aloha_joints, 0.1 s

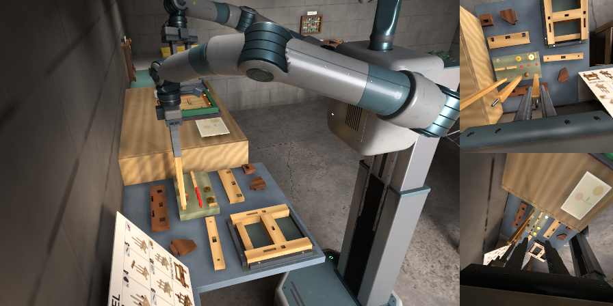R joints 124 61 -107 88 -54 91 -82, 588 -387 438, 3 40 -91, -93 -32 -17, 44. L joints 113 -7 -122 65 -52 72 -121, 665 -104 270, 0 0 -100, -1 100 0, 17. Torso joints 794. Base. Camera 704 771 759, -21 -84 -50, -97 26 -3
[1.976, -0.115, -2.138, 1.130, -0.913, 1.249, -2.117, 0.14, 2.166, 1.072, -1.869, 1.534, -0.947, 1.589, -1.439, 0.34, 0.794, 0.000, 0.000, 0.000]

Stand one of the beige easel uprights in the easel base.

[2.025, -0.111, -2.113, 1.103, -0.879, 1.312, -2.140, 0.00, 2.195, 1.013, -1.890, 1.650, -0.987, 1.535, -1.238, 0.34, 0.794, 0.000, 0.000, 0.000]
